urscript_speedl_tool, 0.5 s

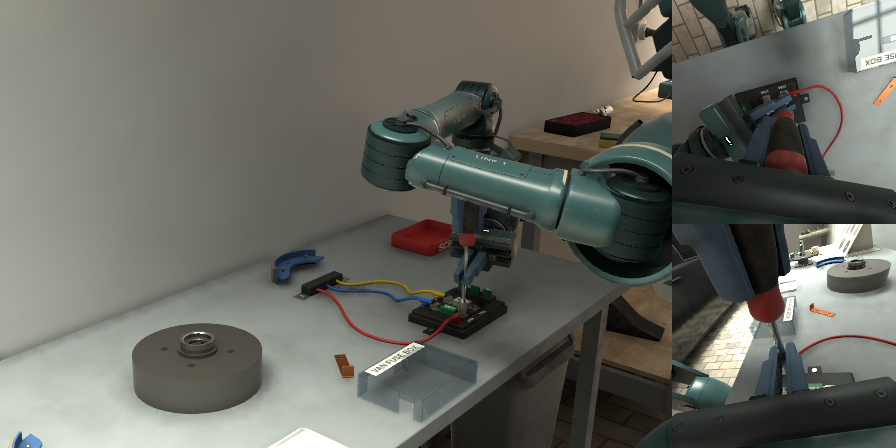R 232 551 1405, -46 30 -84, -88 0 48, 7. L 233 458 1410, 1 100 -1, -92 0 -39, 29. Base. Camera 652, 1 31 95, 100 -2 0

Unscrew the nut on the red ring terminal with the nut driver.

speedl(in_tool([0.000, 0.000, 0.000, 0.00, 0.00, 0.00]), a=5) # right
rq_move(239) # right
speedl(in_tool([0.004, 0.003, 0.000, 0.02, -0.01, -1.97]), a=5) # left
rq_move(255) # left
set_base([0.000, 0.000, 0.000])
